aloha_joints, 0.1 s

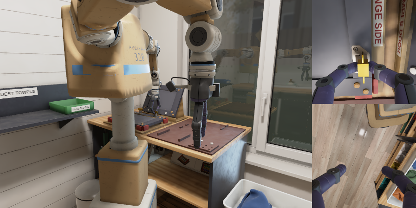R joints 103 54 -103 122 -84 5 77, 323 -332 1132, 0 0 -100, 17 99 0, 61, tips 0 -39 146, 0 38 147. L joints 25 96 -113 75 -3 20 -33, 10 694 943, -1 1 -100, 50 87 0, 11, tips 0 13 145, 0 -14 145. Torso joints 706. Base. Camera 308 -832 1310, -18 96 -19, 98 19 0
[0.439, 1.672, -1.974, 1.301, -0.045, 0.357, -0.579, 0.08, 0.000, 0.013, 0.145, 0.000, -0.014, 0.145, 1.799, 0.936, -1.801, 2.123, -1.461, 0.089, 1.346, 0.48, 0.000, -0.039, 0.146, 0.000, 0.038, 0.147, 0.706, 0.000, 0.000, 0.000]

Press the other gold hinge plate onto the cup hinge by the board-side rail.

[0.439, 1.666, -1.975, 1.303, -0.044, 0.351, -0.576, 0.00, 0.000, -0.008, 0.135, 0.000, 0.016, 0.130, 1.801, 0.935, -1.800, 2.125, -1.463, 0.091, 1.349, 0.48, 0.000, -0.039, 0.146, 0.000, 0.039, 0.147, 0.706, 0.000, 0.000, 0.000]
